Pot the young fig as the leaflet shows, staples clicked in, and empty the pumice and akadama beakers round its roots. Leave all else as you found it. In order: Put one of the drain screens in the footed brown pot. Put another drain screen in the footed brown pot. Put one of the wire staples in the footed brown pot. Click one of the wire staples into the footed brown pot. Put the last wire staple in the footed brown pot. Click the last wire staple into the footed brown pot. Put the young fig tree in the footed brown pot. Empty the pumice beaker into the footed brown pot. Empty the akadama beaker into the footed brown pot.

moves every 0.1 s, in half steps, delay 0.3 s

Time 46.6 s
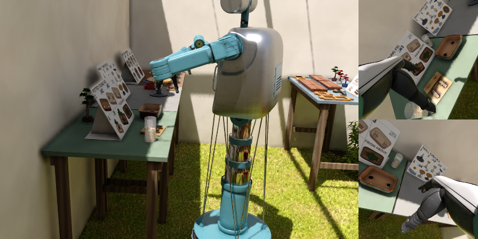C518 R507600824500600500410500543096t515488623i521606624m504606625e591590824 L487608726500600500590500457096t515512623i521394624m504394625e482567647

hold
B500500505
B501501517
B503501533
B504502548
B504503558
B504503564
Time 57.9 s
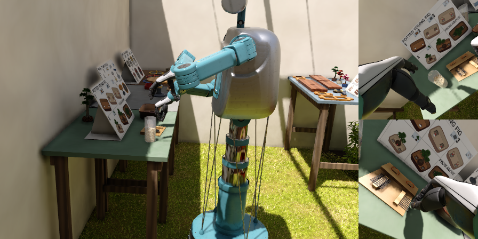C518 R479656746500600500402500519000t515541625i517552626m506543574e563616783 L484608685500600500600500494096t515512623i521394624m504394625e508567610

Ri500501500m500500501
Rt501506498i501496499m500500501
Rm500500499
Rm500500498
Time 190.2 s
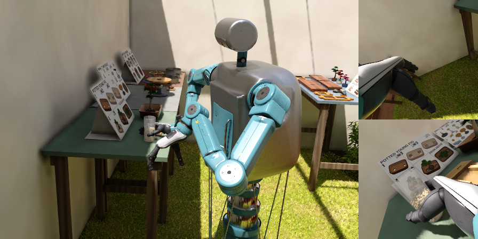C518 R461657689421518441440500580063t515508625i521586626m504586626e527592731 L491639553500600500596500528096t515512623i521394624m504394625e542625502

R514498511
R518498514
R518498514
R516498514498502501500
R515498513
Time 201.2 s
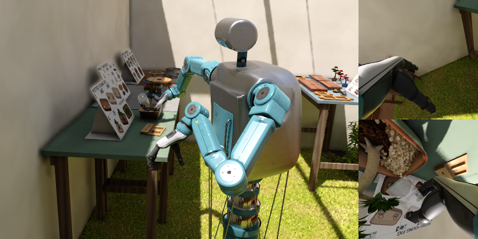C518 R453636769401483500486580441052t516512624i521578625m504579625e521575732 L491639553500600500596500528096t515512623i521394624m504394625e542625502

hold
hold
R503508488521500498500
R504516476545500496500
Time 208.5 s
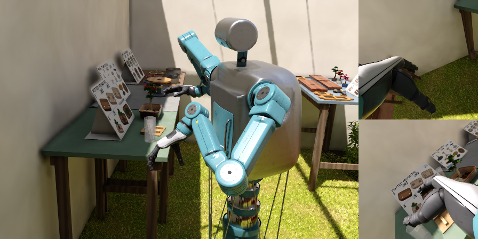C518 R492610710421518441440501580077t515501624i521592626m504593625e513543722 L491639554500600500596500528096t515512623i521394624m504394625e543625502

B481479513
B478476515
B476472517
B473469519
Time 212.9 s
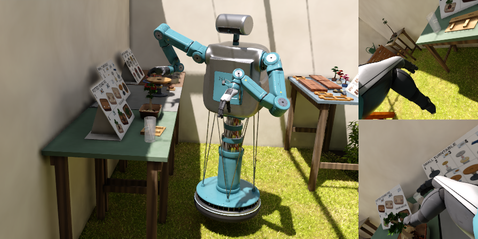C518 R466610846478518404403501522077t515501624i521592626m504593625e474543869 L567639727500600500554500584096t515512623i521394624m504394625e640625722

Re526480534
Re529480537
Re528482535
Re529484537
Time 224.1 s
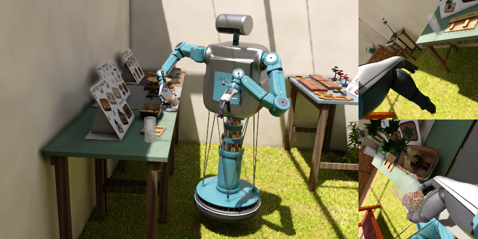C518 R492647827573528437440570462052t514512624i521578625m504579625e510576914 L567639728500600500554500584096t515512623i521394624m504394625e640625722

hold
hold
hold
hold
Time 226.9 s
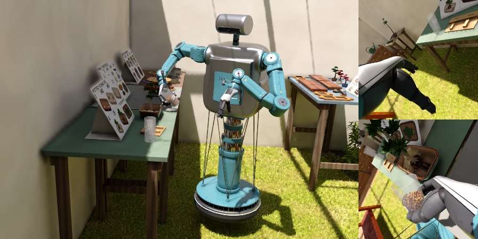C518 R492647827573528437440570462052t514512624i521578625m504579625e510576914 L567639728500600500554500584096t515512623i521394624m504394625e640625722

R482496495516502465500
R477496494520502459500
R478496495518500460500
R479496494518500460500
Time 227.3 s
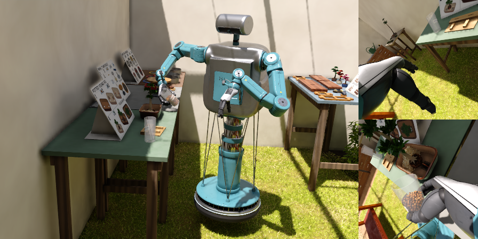C518 R491646827575524438446577465052t514512624i521578625m504579625e507575913 L567639728500600500554500584096t515512623i521394624m504394625e640625722

R479496494519500462500
R477496494519500462500
R477494494519500462500
R479494494516500465500
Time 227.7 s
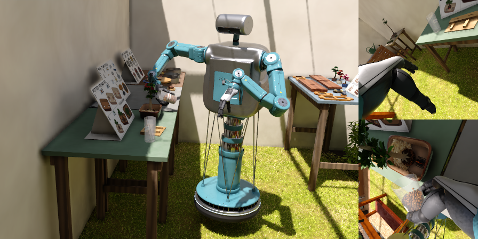C518 R487645826579509440472593477052t514512624i521578625m504579625e495574906 L567639728500600500554500584096t515512623i521394624m504394625e640625722

R482496495513500471500
R482496495512500474500
R479496494512500474500
R479494493513500476500
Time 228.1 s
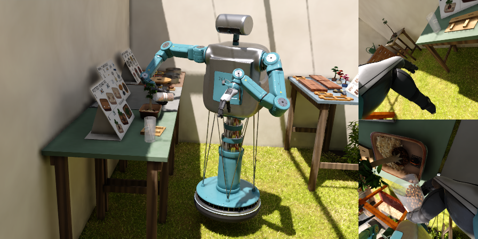C518 R482643825580495440499599490052t514512624i521578625m504579625e485575898 L567639728500600500554500584096t515512623i521394624m504394625e640625722

R481494494513500476500
R486494494509500478500
R491496495508500480500
R496496495506500486500
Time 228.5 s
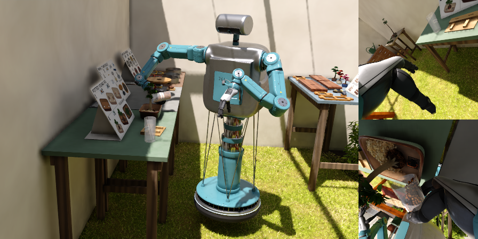C518 R477642823578486439518598499052t515512624i521578625m504579625e479577890 L567639728500600500554500584096t515512623i521394624m504394625e640625722

R497494495505500488500
R500496496505500491500
R500496496505500491500
R503496496504500489500
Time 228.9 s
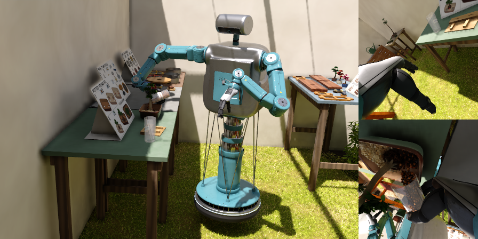C518 R476641822575479438531595505052t515512624i521578625m504579625e475578885 L567639728500600500554500584096t515512623i521394624m504394625e640625722

R505494496504500489500
R505496496505500491500
R505496496505500491500
R505494496505500491500
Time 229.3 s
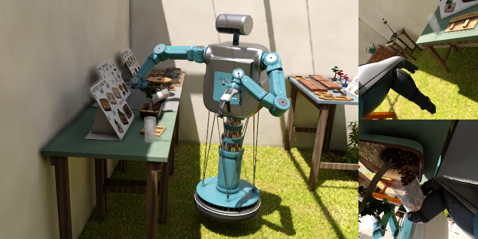C518 R476640821574475437538592508052t515512624i521578625m504579625e474579883 L567639728500600500554500584096t515512623i521394624m504394625e640625722

R505494496505500491500
R505494496505500488500
R505496497505500488500
R505496497504500489500
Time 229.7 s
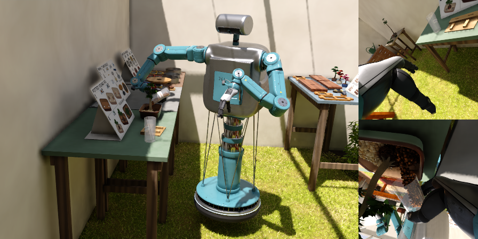C518 R477638820572472436544589511052t515512624i521578625m504579625e473579882 L567639728500600500554500584096t515512623i521394624m504394625e640625722

R505494497505500491500
R505494497506500490500
R505494497504500489500
R505494497503500492500
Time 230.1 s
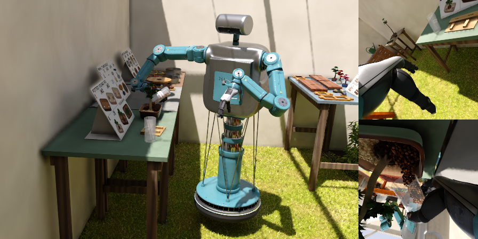C518 R478637820569469435551585514052t515512624i521578625m504579625e472580880 L567639728500600500554500584096t515512623i521394624m504394625e640625722

R506492499504500494500
R507492501
R508492503501500497500
R508492503
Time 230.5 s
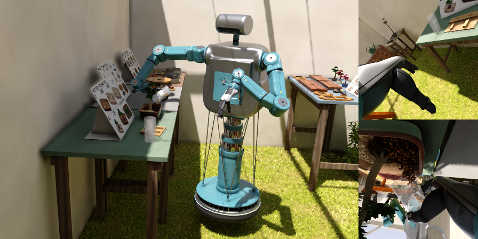C518 R479636819567466434557581517052t515512624i521578625m504579625e472580880 L567639728500600500554500584096t515512623i521394624m504394625e640625722

R506494504
hold
hold
hold
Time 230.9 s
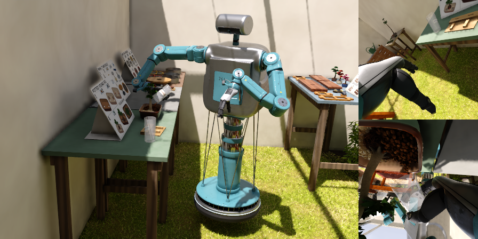C518 R481634820567466434558579517052t515512624i521578625m504579625e473579882 L567639728500600500554500584096t515512623i521394624m504394625e640625722

hold
hold
hold
hold
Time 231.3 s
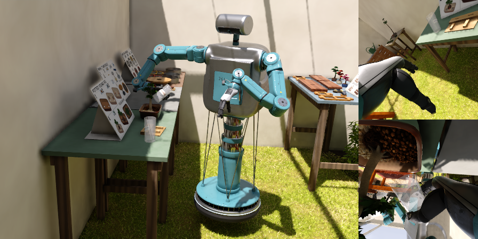C518 R481634820567466434558579517052t515512624i521578625m504579625e473579882 L567639728500600500554500584096t515512623i521394624m504394625e640625722

hold
hold
R512508505491500522500
R523518511479500544500
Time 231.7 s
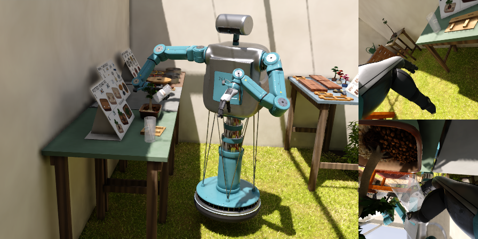C518 R481634820567466434558579517052t515512624i521578625m504579625e473579882 L567639728500600500554500584096t515512623i521394624m504394625e640625722

R525520515475500553500e539488557 Le500498500
R522518514475500553500
R521516512475500554500
R520516513476500556500
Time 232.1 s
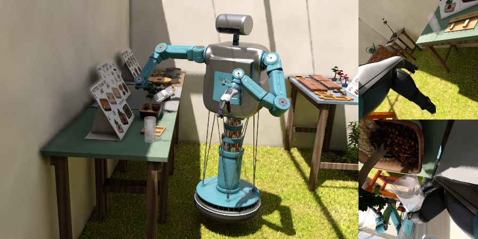C518 R484637821573474437541591509052t515512624i521578625m504579625e476577887 L567639728500600500554500584096t515512623i521394624m504394625e640625722

R517514512474500557500
R514514511472500561500
R512514512472502561500e570500552
R515512513472502561500
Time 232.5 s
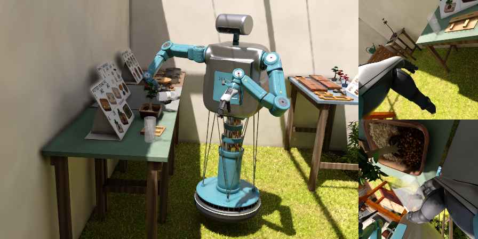C518 R489641824580494440500600491052t515512624i521578625m504579625e486575899 L567639728500600500554500584096t515512623i521394624m504394625e640625722

R515512513472500561500
R514512511474500557500
R508508507484500535500
R504504503495500512500
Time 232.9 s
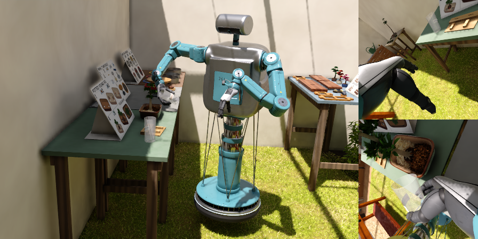C518 R492645826577518438456585471052t515512624i521578625m504579625e501574910 L567639728500600500554500584096t515512623i521394624m504394625e640625722

hold
hold
hold
hold
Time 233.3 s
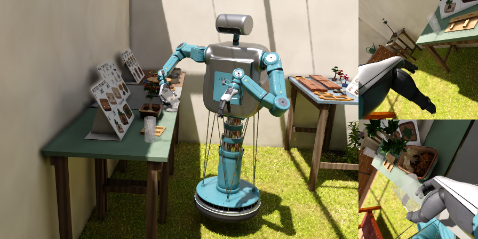C518 R493647827572528436439570463052t515512624i521578625m504579625e512577915 L567639728500600500554500584096t515512623i521394624m504394625e640625722

hold
hold
hold
R494496505499502503500
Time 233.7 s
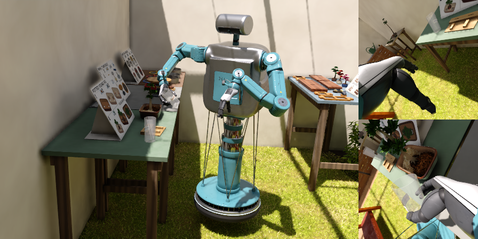C518 R493647827572528436440571463052t515512624i521578625m504579625e512577915 L567639728500600500554500584096t515512623i521394624m504394625e640625722

R460486522499512512500
R424478540502524521500
R403476543502530526500
R398478532501532529500
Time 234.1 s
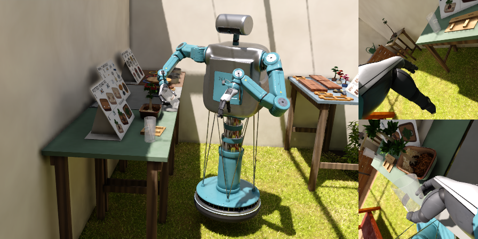C518 R491646828570529435438570464052t515512624i521578625m504579625e512577915 L567639728500600500554500584096t515512623i521394624m504394625e640625722

R394482521501532529500
R393486510502530528500
R393492499502530526500
R392496488500532527500
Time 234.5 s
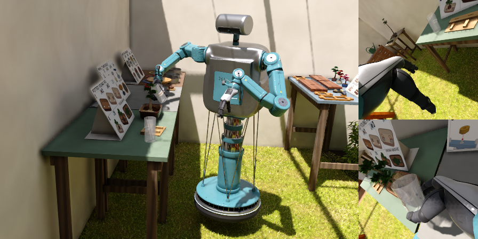C518 R470642836547542422419555481052t515512624i521578625m504579625e519576917 L567639728500600500554500584096t515512623i521394624m504394625e640625722

R394500479501532529500
R396502469502532528500
R401506457502530528500
R407512446501530529500
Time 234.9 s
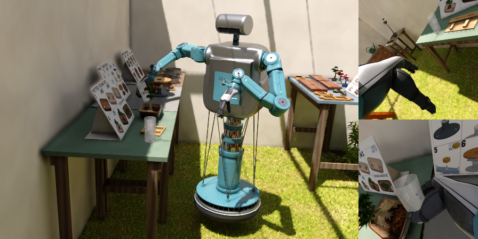C518 R445641835519549415408538501052t515512624i521578625m504579625e512576915 L567639728500600500554500584096t515512623i521394624m504394625e640625722

R413520436501530529500
R423526433500532527500
R437528435501530524500
R450530440503524521500
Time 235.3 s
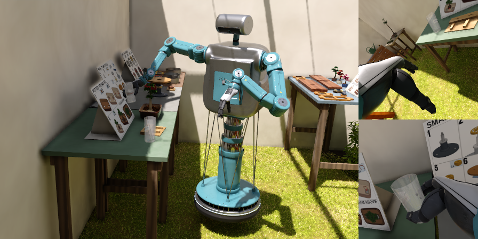C518 R422642826490551414404518522052t515512624i521578625m504579625e491567903 L567639728500600500554500584096t515512623i521394624m504394625e640625722

R469540455503516514500
R484550472500510509500
R494546487
R498534496
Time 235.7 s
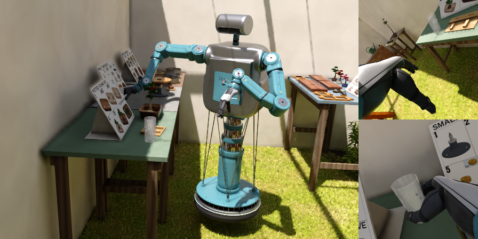C518 R408647813466548419408502540052t515512624i521578625m504579625e476575886 L567639728500600500554500584096t515512623i521394624m504394625e640625722

R500516500
R502506499
hold
hold
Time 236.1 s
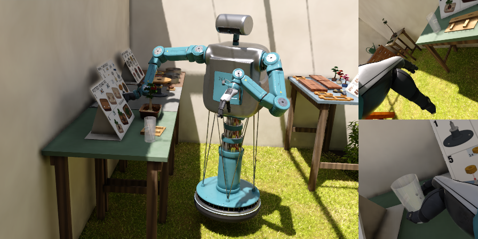C518 R407656811462547420409500542052t515512624i521578625m504579625e472582879 L567639728500600500554500584096t515512623i521394624m504394625e640625722

hold
Rt501507500i500496500m500497500
Rt500501500i500499500m500499500
Rt500499500i500501500m500501500
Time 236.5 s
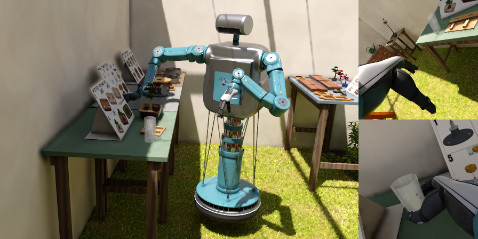C518 R407656811462547420409500542052t515512624i521578625m504579625e471582878 L567639728500600500554500584096t515512623i521394624m504394625e640625722

Rt500499500i500502500m500502500
Rt500498500i500502500m500503500
Rt500498500i500503500m500503500
Rt500493500i500508500m500507500
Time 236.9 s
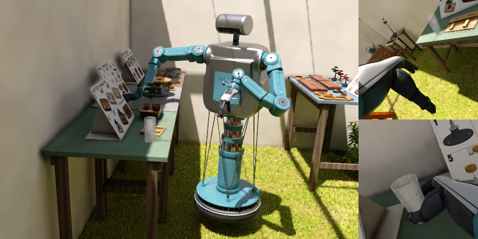C518 R407656811462547420409500542054t515510624i522580625m504580625e471582878 L567639728500600500554500584096t515512623i521394624m504394625e640625722

Rt500491500i500511500m500510500
hold
hold
hold
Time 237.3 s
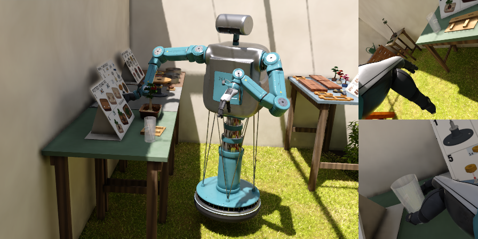C518 R407656811462547420409500542064t515506624i522585625m504586625e471582878 L567639728500600500554500584096t515512623i521394624m504394625e640625722

hold
R505494511
R517476534i499501500
R524460553
R526450558500500500500
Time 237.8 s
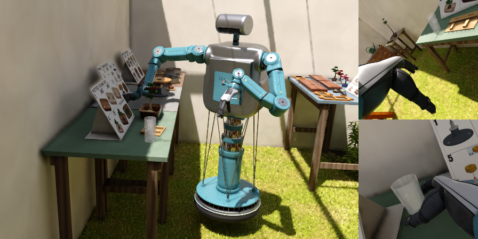C518 R407656811462547420409500542077t515500624i522592625m504592625e471582878 L567639728500600500554500584096t515512623i521394624m504394625e640625722

R526444552e542454559
R520428541
R516414532
R512406525
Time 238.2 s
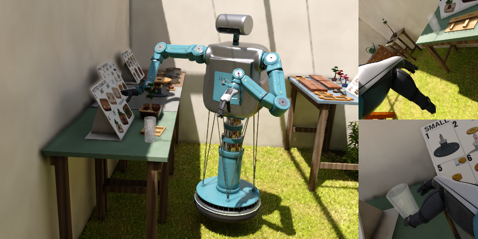C518 R411648820462547420410500543077t515500624i521593625m504592625e476574887 L567639728500600500554500584096t515512623i521394624m504394625e640625722

R510404520500500500500e545430529
R507402519e538416510
R507416514e530422497
R504456505e518456496
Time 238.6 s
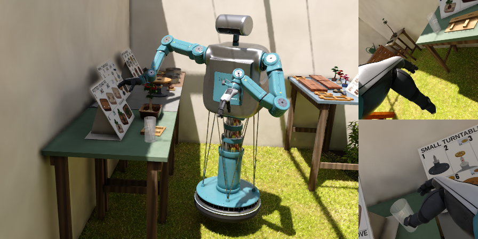C518 R415631828462547420410500543077t515500624i521593625m504592625e487563898 L567639728500600500554500584096t515512623i521394624m504394625e639626722

R500488500
hold
hold
hold
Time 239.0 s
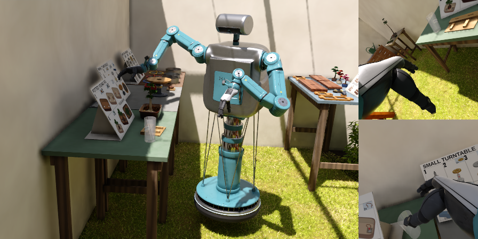C518 R417614831462548421410500543077t515500624i521593625m504592625e494548899 L567639728500600500554500584096t515512623i521394624m504394625e640625722

hold
hold
hold
hold
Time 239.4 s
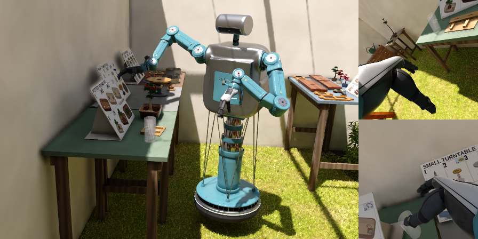C518 R417614831462547420410500543077t515500624i521593625m504592625e494548899 L567639728500600500554500584096t515512623i521394624m504394625e640625722

hold
hold
hold
hold
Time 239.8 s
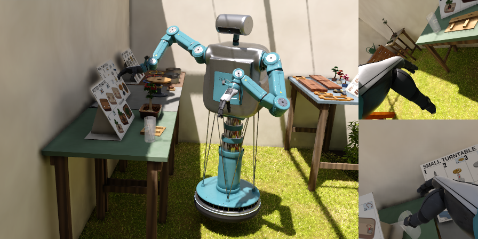C518 R416614831462547420410500543077t515500624i521593625m504592625e494548899 L567639728500600500554500584096t515512623i521394624m504394625e640625722

hold
hold
hold
hold
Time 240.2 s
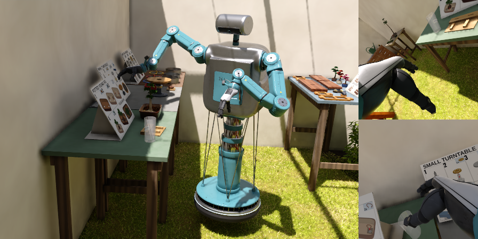C518 R416614831462547420410500543077t515500624i521593625m504592625e494548899 L567639728500600500554500584096t515512623i521394624m504394625e640625722

done
